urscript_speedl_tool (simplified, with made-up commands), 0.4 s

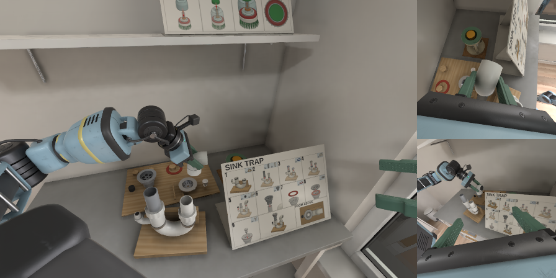R 307 223 209, -68 40 61, 68 4 73, 110. L -37 373 445, 49 81 31, 27 20 -94, 43. Base. Camera 645, 0 55 84, 100 0 0

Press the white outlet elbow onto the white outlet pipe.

right: speedl(in_tool([0.000, 0.000, 0.000, 0.00, 0.00, 0.00]), a=5)
right: rq_move(0)
left: speedl(in_tool([-0.123, 0.055, -0.091, 0.00, 0.02, -0.01]), a=5)
left: rq_move(178)
set_base([0.000, 0.000, 0.000])
